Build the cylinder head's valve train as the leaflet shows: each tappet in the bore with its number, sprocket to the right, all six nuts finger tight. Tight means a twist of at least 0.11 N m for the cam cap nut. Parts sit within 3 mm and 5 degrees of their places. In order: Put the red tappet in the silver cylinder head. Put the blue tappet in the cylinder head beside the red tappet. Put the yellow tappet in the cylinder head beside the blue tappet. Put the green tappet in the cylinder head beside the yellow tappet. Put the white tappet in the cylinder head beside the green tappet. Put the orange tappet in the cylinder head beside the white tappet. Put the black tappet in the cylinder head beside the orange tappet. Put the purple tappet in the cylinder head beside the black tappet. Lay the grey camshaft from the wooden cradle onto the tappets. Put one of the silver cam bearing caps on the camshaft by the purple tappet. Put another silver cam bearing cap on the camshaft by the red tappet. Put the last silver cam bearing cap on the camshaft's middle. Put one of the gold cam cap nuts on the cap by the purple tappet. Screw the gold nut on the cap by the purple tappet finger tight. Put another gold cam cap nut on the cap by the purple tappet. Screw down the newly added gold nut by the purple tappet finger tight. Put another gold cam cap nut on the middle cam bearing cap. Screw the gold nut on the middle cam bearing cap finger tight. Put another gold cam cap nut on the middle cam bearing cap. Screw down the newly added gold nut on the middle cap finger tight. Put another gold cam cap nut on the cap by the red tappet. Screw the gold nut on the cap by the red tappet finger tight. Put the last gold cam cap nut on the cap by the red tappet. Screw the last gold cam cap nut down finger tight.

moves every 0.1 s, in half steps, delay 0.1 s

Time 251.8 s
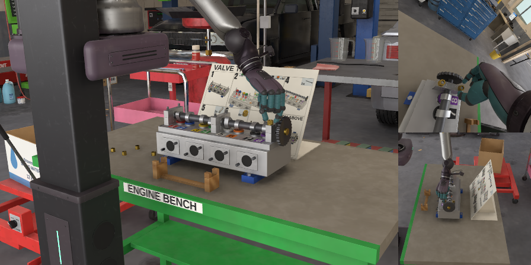C515 R551577569500600500572500431013t515528624i515566625m507545572r490540566l478539559e477458610

R499500502503350499500e608474440
R497502505503350499500i500504501
R495502502504350502500i500504501m499499501e614516440
R494500499504350502500i500504501
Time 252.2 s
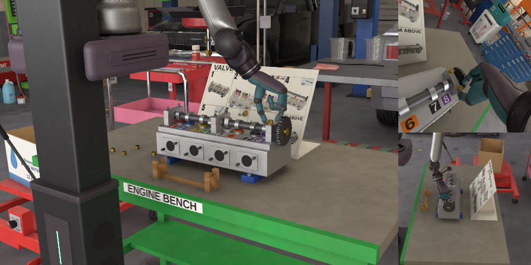C515 R551577569501600498600499509011t515528624i515564625m507544573r490540566l478539559e492452601

R494500495503352504500i500501500
R494502495503352504500e585548455
R496504494501352503500i500499500e567558468
R497504492501350503500
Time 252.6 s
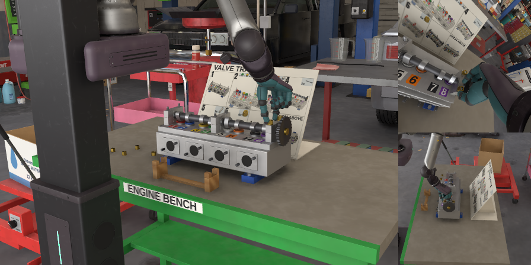C515 R551577570501600499559500581012t515528624i516567625m506543574r490540566l478539560e508457592

R499504493501350503500
R499504493501350503500e529564496
R499502493499352502500
R499502493499354502500
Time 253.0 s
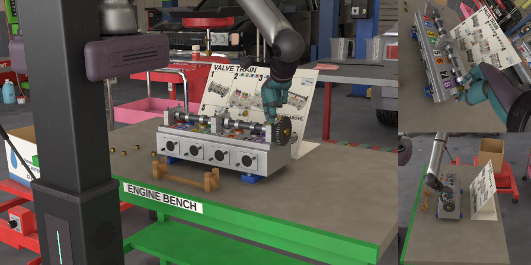C515 R550578569500600500478500597012t515528624i516566626m506543574r490540566l478539560e515467589

R500500496500360500500
R502500496500378500500
R503500499500402500500t499499501
R503500499499438502500
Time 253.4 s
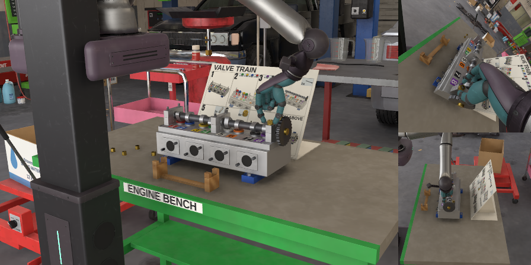C515 R550578569500600500414500552011t516529624i516566626m506543574r490540566l478539560e515475593

Rt498497501
Rt498496501
R501500498t498495501
hold
